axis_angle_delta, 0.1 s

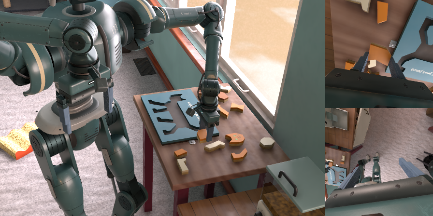R 386 -250 494, 0 0 -100, 0 -100 0, 110. L 302 350 74, 0 0 -100, -89 45 1, 56. Base. Camera 1052 -715 1070, -56 61 -56, 72 69 3

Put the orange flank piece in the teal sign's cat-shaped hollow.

right position: 0.0 0.0 0.0
left position: -5.3 1.7 0.0; rotation: 0.01 0.01 1.00 23.3; gripper: 5.1
base: 0.0 0.0 0.0
